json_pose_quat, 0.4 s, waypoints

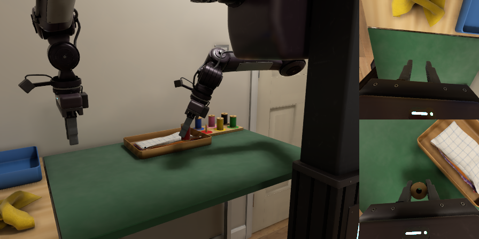R 361 143 891, 24 37 -90, 83 -55 -1, 32. L 272 506 953, 10 0 -100, 99 6 10, 32. Base. Camera -472 554 1164, 88 -42 -24, -44 -90 -2
{"right": {"position": [0.361, 0.143, 0.891], "rotation": [0.108, -0.859, -0.460, -0.196], "gripper": 0.032}, "left": {"position": [0.272, 0.506, 0.953], "rotation": [0.035, 0.685, 0.727, 0.036], "gripper": 0.032}, "base": [0.000, 0.000, 0.000]}

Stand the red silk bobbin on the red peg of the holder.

{"right": {"position": [0.466, 0.017, 0.891], "rotation": [0.057, -0.941, -0.255, -0.216], "gripper": 0.028}, "left": {"position": [0.272, 0.506, 0.954]}}
